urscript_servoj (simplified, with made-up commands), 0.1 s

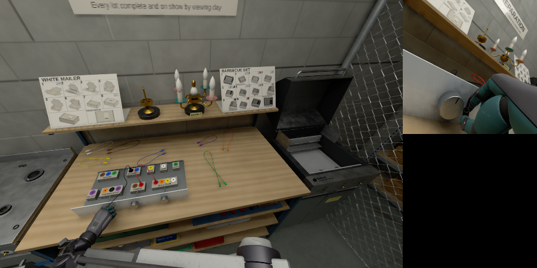R joints -69 72 198 -76 -88 119, 484 536 38, 63 -16 -76, 65 -44 62, 0, tips 16 39 121, 16 63 122, 6 36 86, -9 31 77, -18 32 70. Torso joints 692. Base. Camera 37 153 825, 77 -18 -61, -23 -97 0
servoj([-1.2040, 1.2518, 0.198, -1.3310, -1.5368, 2.0733])
rq_move(255)
set_thumb([0.016, 0.039, 0.121])
set_index([0.016, 0.063, 0.122])
set_middle([0.006, 0.036, 0.086])
set_ring([-0.009, 0.031, 0.077])
set_little([-0.018, 0.032, 0.070])
set_torso([0.692])
set_base([0.000, 0.000, 0.0000])

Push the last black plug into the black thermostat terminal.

set_thumb([0.016, 0.049, 0.118])
set_index([0.017, 0.054, 0.120])
set_middle([0.006, 0.034, 0.082])
set_ring([-0.009, 0.030, 0.073])
set_little([-0.016, 0.031, 0.066])
